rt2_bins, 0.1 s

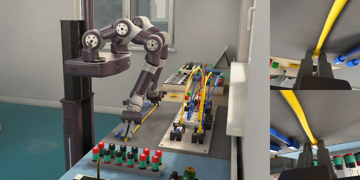R 275 -304 20, 1 -71 -70, 100 0 1, 12. L 273 284 20, 0 70 -71, -100 0 0, 12. Base. Camera 715 -1543 559, -30 92 -23, 95 31 0

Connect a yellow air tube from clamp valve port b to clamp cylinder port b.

0 128 128 129 130 128 128 254 129 128 129 126 130 128 254 128 128 128
